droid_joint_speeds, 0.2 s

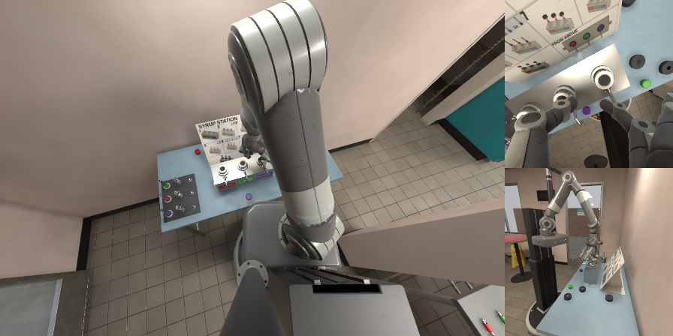R joints -43 26 -25 129 11 34 99, 438 141 210, 0 -2 -100, -23 -97 2, 39, tips 0 -32 176, 30 124 157, 0 30 178, -30 120 161. Torso joints 883. Base. Head 0 63. Camera 3 156 944, 45 0 -89, -1 -100 0

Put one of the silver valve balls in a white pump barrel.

[-0.35, -0.11, 0.23, 0.05, -0.26, 0.01, -0.19, 0.83, 0.000, 0.004, -0.005, 0.000, -0.006, 0.007, 0.000, -0.019, -0.005, 0.000, 0.000, 0.000, 0.000, 0.000, 0.000, 0.00, 0.00, 0.00]
